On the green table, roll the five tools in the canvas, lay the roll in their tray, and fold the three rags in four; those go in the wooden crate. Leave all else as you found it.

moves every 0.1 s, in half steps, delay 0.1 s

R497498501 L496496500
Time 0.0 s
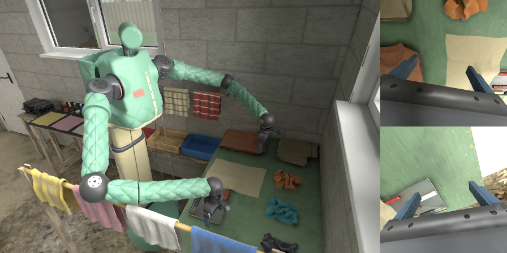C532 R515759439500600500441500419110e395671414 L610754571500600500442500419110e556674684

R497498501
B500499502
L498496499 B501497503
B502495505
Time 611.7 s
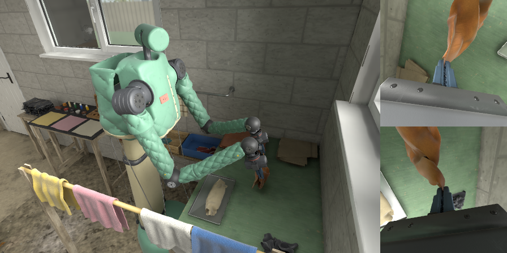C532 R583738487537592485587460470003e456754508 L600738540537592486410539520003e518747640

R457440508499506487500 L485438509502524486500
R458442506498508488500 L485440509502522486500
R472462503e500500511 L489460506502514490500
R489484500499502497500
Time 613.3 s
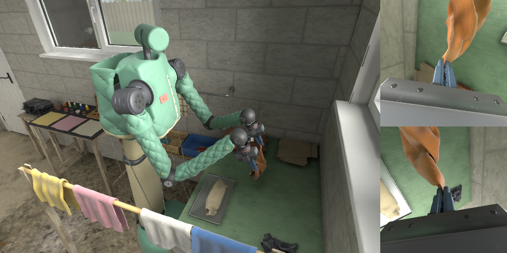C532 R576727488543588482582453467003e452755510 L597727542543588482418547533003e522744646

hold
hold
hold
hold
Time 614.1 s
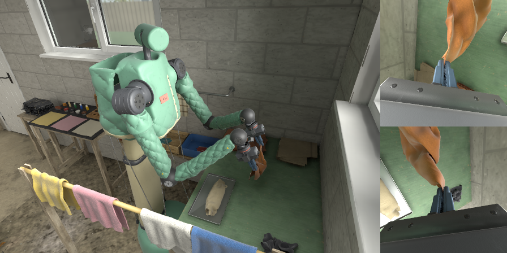C532 R576727488543588482582453467003e452755510 L597727542543588482418547533003e522744646

hold
hold
hold
hold
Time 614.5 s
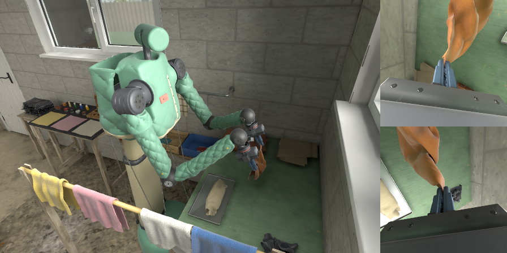C532 R576727488543588482582453467003e452755510 L597727542543588482418547533003e522744646

hold
hold
hold
hold
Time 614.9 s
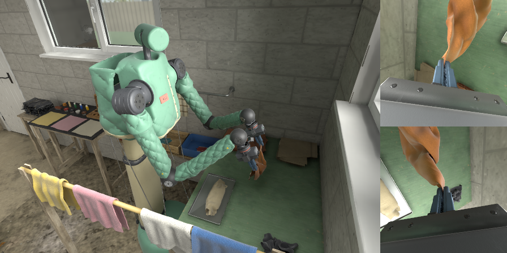C532 R576727488543588482582453467003e452755510 L597727542543588482418547533003e522744646

hold
hold
hold
Le491508481
Le472522460
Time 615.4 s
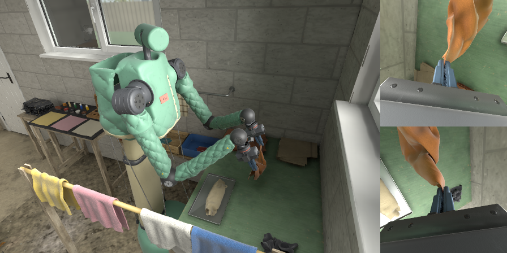C532 R576727488543588482582453467003e452755510 L597727542543588482418547533003e521744645

Le459530443
Le457530438
Le454528435
Le454524435
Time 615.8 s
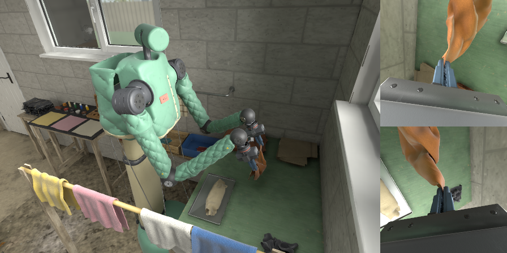C532 R576727488544588482582453467003e452756510 L597727542543588482418547534003e511751633

Le457520434
Le458518432
Le458516430
Le472508449
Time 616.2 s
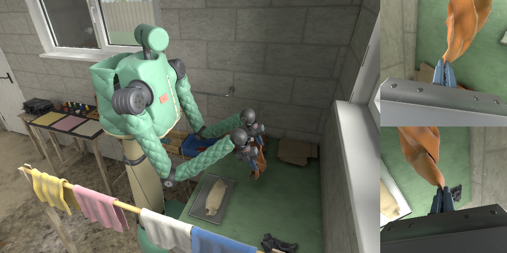C532 R576727488543588482582453467003e452755510 L597727542543588481418547533003e503754624

hold
hold
hold
R495510487502500501500 L503510508502500501500
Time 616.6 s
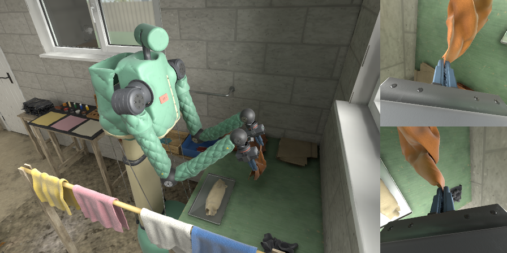C532 R576727488544588482582453467003e452755510 L597727542543588482418547534003e499755618

R490524472501500503500 L509524515501500503500
R490532463502500505500 L514532519502500505500
R491530466 L512530518
R491532466503500503500 L512530518503500503500
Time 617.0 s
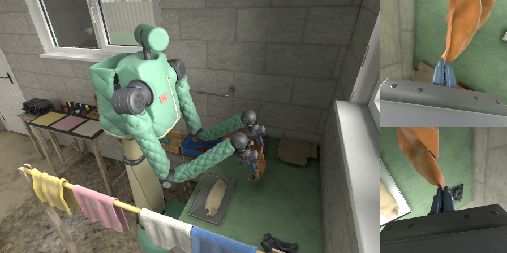C532 R575732483541590483583455466003e450756507 L600732545541590483417544534003e498756621

R490530467502500505500 L511530520503500503500e499500506
R490530467 L511528520502500505500
R489528469501500503500e495502491 L510526517
R492518479501500503500 L506516511
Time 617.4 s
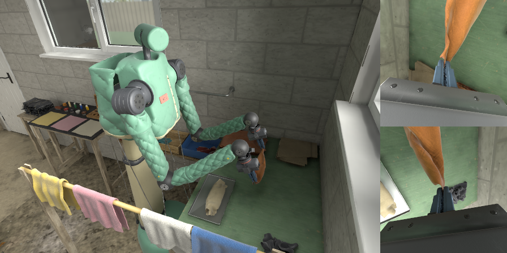C532 R573738477539591484584458466003e448757504 L602738548539591484416542534003e497756623

hold
hold
hold
L496496498502500501500
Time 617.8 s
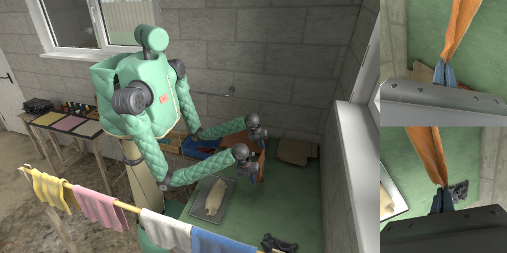C532 R573741475538591485585459466003e447757504 L604741550538591484416541534003e497756624

hold
L498498499500500500500
hold
R498510499 L498510499500500500500
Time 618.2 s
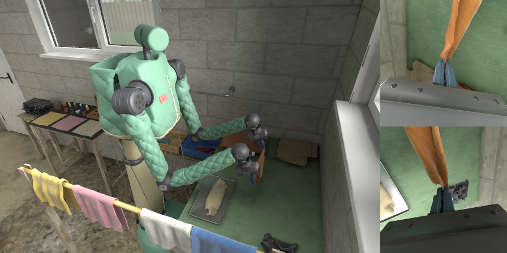C532 R573741475538591484585459466003e447757504 L604741550538591484415541535003e497756624

R498530499501500503500 L498528499501500503500
R498542499502500505500 L498540499502500505500
R499542497502500505500 L499542497502500505500
R502540496503500503500 L502540496503500503500
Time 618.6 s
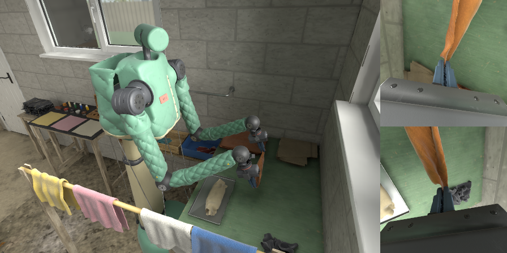C532 R573746475536592485585461465003e445757504 L604746550536592485415539535003e496756625

R503540497503500503500 L503538497503500503500e499500493
R506538496502500505500 L506536496502500505500
R509536495502500505500e513496501 L507536494502500505500
R512534492502500505500e519496502 L514534493502500505500
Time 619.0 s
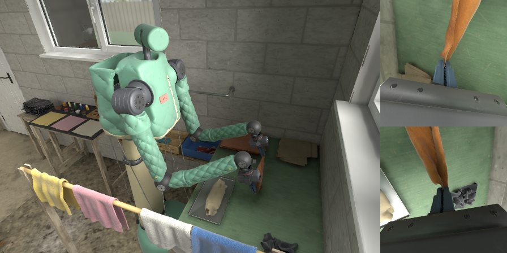C532 R575756474532594487587465465003e445757504 L605756549532594487413535535003e495756624

R519532491502500505500 L519532491502500505500
R524530489 L524530489
R527530488502502505500 L527528488503500503500
R528530486502502505500 L527530488502500505500
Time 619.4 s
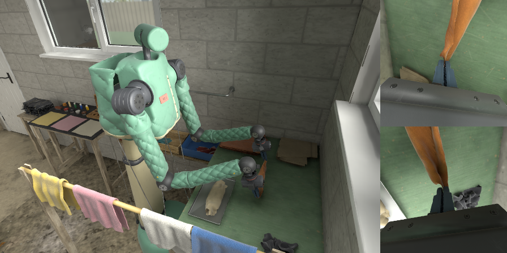C532 R579762472530595488588468465003e447757504 L609762548529595488412532536003e497756623

R530528487502500505500 L530528487502500505500
R530528487502500505500 L530528487502500505500
R528528486502500505500 L528526486502502505500
R527526488503500503500 L525526487502502505500e532490472
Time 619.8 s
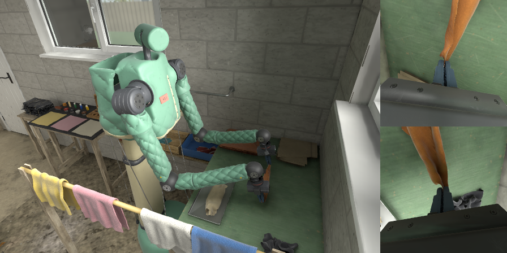C532 R585769470525596489589473464003e453755501 L616769545526596489411528536003e503754620

R525526487503500503500 L527526488502500505500
R524526489502500505500 L525526487502500505500
R525526487502500505500 L525524487503500503500
R526526490502500505500 L525526487503500503500
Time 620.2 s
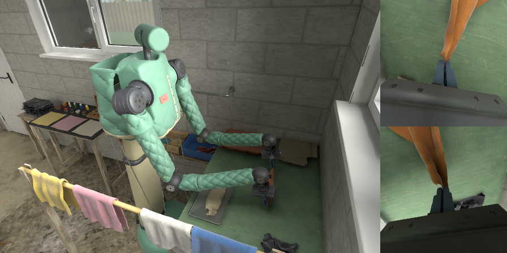C532 R592776467521597491590477463003e461753498 L623776542521597491410523537003e509752615

R524526489502500505500e542484494 L524526489502500505500
R527524488502500505500 L526524490502500505500
R527524488502500505500 L526524490502500505500
R528522486 L529524488502500505500
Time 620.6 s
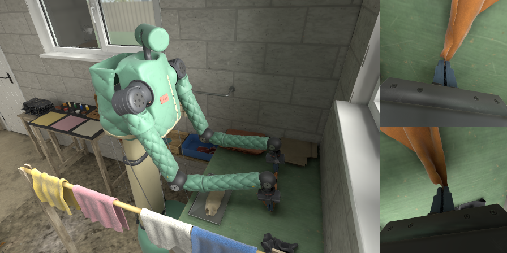C532 R598783465517598493591481463003e468750497 L628782540517598493409519537003e515750611

R525524487502500505500 L527522488502500505500
R528524486502500505500 L528522486502500505500
R530524487502500505500 L530522487502500505500
R530524487502500505500 L532524487504500506500
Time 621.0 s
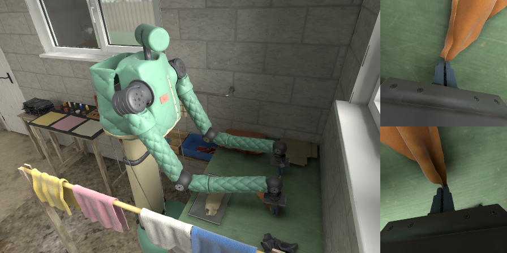C532 R604788462514599494592485463003e475746494 L635788537513599494408514538003e521746607

R530522487504500506500 L530524487504500506500
R522514490 L520514489
R507506494501500503500 L507504494
hold
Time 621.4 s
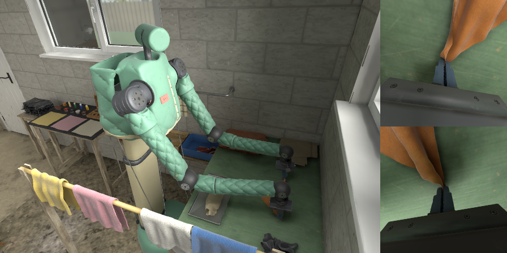C532 R610793460510599496592489462003e481743492 L641793535510599496408510538003e526743604

R496494500
hold
hold
L500498500
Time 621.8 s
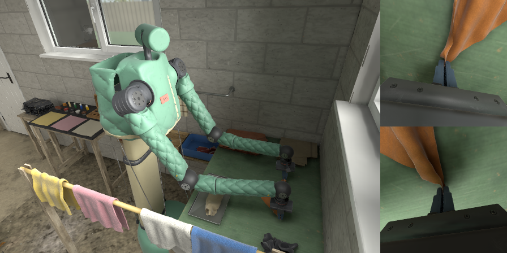C532 R610793460510599496592490462003e481743492 L640793535510599496408511538003e526744603

R501500498 L503498499
hold
hold
R497496501
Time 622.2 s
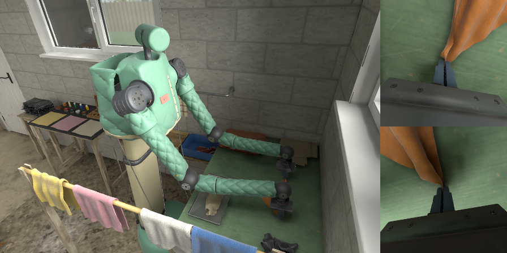C532 R610793459510599496592490462003e481743492 L641793535510599496408511538003e527743603

hold
L497496501500500500540
L498496504500500500540
L500494504500500500540
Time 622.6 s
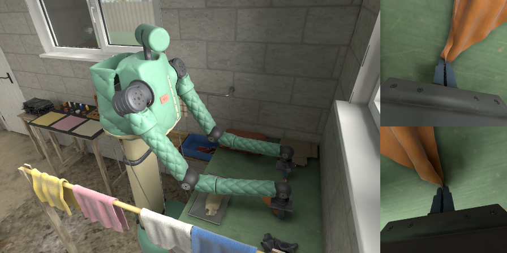C532 R610793460510599496592490462003e481743492 L641793535510599496408511538007e527743604

L499492502500500500540
L496484500500498500500e509492484
L489470500500494500500e503496484
L480456500500490500500
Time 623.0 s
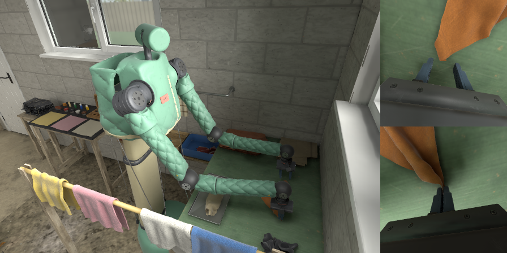C532 R610793460510599496592490462003e481743492 L640790535510599496407511536047e526744603

L471450501500488500500
L466454498499486502500
L460472496499478502500
L458488491498472504500
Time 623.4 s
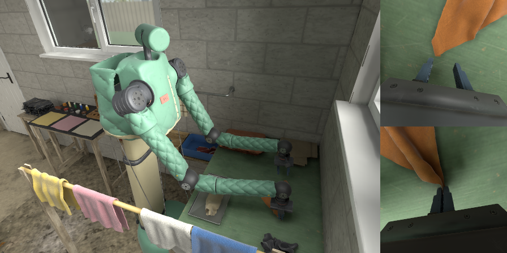C532 R610793460510599496592490462003e481743492 L634782535509599496404510525047e521746602

L452494484498468504500
L446494479498468504500
L439494474499468502500
L435494468499468502500e453510452
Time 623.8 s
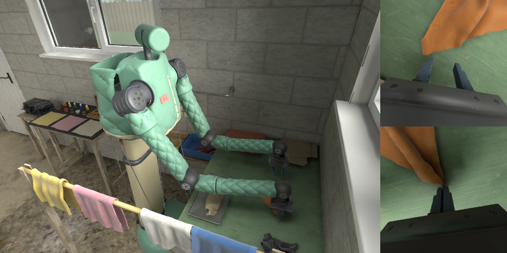C532 R610793460509599496592490462003e481743492 L625781532508600496400508505047e514748598

L431496464498468504500
L424496459498468504500
L419496454500470504500
L413496449500468504500e454506471
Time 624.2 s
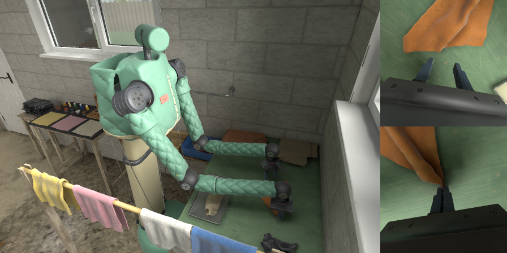C532 R610793459510599496592490462003e481743492 L611781524507600497402506482047e501752590

L408496445499468502500e472508503
L418500454499472502500e478508510
L451498472499484502500e490502498
L484498491e504496491
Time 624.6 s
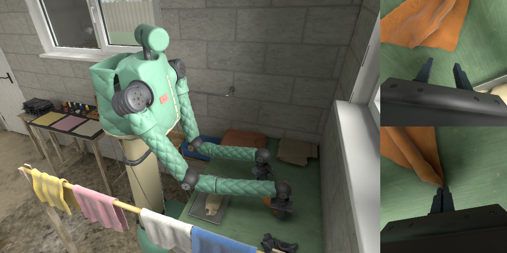C532 R610793459510599496592490462003e481743492 L594781514506600498408504462047e491754588

Le511496494
hold
hold
R497496501
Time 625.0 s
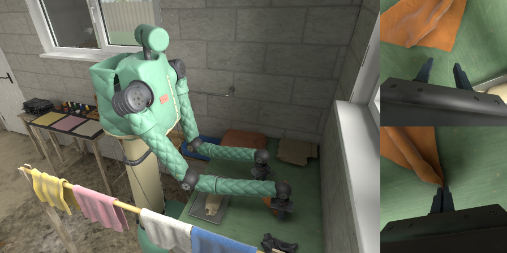C532 R610793459510599496592490462003e481743492 L593781513505600498408504462047e491754588

L497496503
L496496505
L498496504
hold
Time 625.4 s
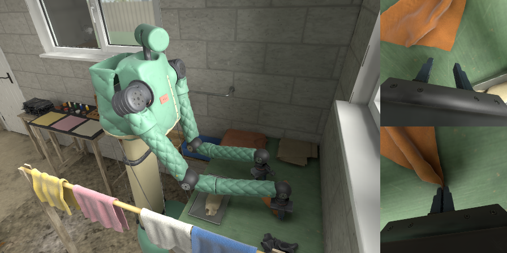C532 R610793459510599496592490462003e481743492 L593781514505600498408504462047e490754588

hold
L500514489
L502530479502502501500
L502538475504504502500
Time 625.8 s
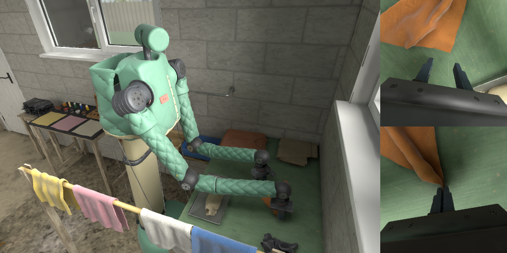C532 R610793459510599496592490462003e481743492 L593784512505600499408504462047e491754587

L503534477
L501530483503502499500
L500526489503502499500
L499524497502502501500
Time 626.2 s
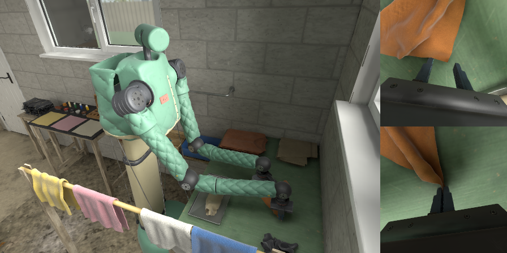C532 R610793459510599496592490462003e481743492 L594791508504600501407505464047e493753585

L500522500
L499520502
L499518502
L497516501
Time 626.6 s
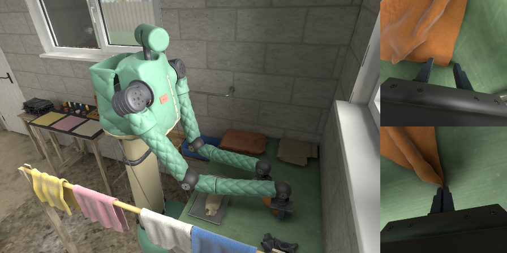C532 R610793459510599496592490462003e481743492 L594796508504600502407504464047e493753586

L497512501
L497506501
hold
L499498502
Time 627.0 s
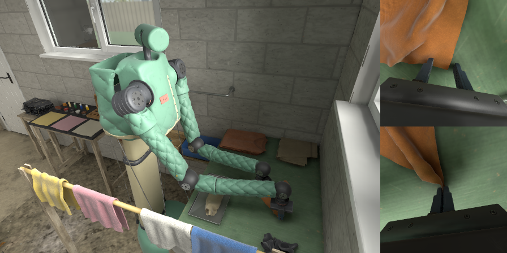C532 R610793459510599496592490462003e481743492 L594798508504600501407504464047e493753586

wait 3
L499498502500500500497
hold
hold
L499498502501500498497
hold
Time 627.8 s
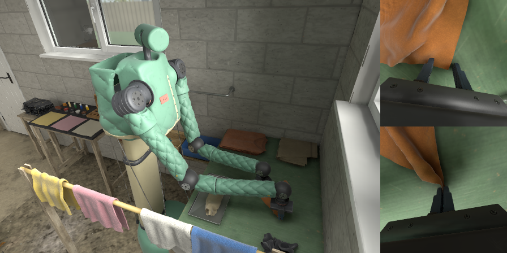C532 R610793459510599496592490462003e481743492 L594798508504600501407504464041e493753586

L497498501500500500497
hold
L499498502500500500497
hold
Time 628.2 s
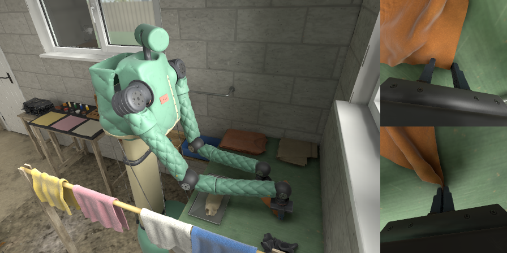C532 R610793459510599496592490462003e481743492 L594798508504600502407504464038e493753586

L499498502500500500497
hold
L497498501500500500497
hold
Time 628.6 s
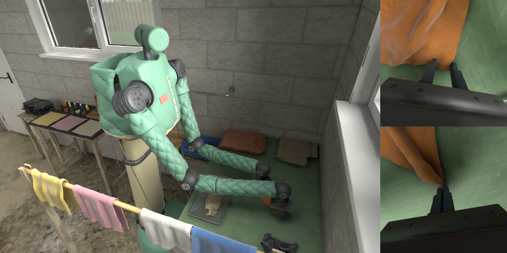C532 R610793459510599496592490462003e481743492 L594798508504600502407504464032e493753586

L497498501498500499497
hold
L499498502500500500497
hold
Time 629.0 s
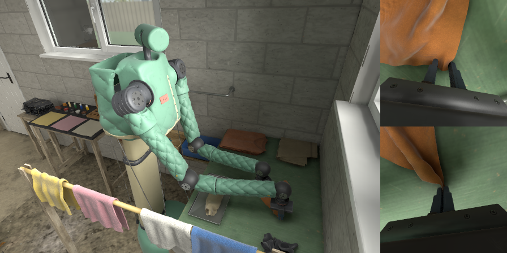C532 R610793459510599496592490462003e481743492 L594798508504600501407504464023e493753586

L499498502500500500497
hold
L497498501500500500497
hold
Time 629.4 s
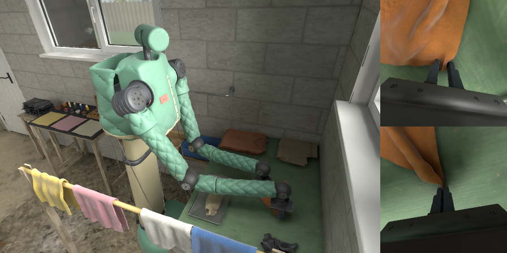C532 R610793459510599496592490462003e481743492 L594798508504600501407504464017e493753586

L497498501500500500497
hold
L500498500500500500497
hold
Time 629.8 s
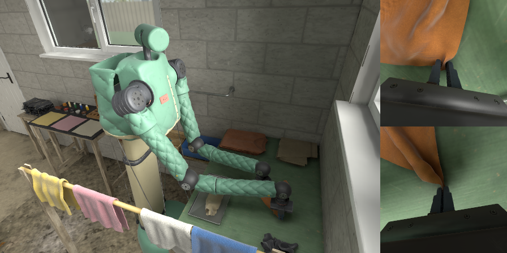C532 R610793459510599496592490462003e481743492 L594798508504600501407504464014e493753586

L497498501500500500497
hold
L497498501500500500497
L499498502
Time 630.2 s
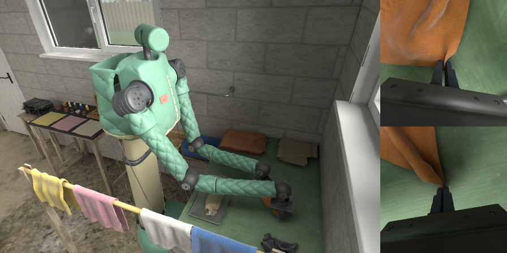C532 R610793459510599496592490462003e481743492 L594798508504600502407504464003e493753586

hold
hold
hold
R497488503498496499500 L498482504498506499500
R493478506498494499500 L498466506496512498500
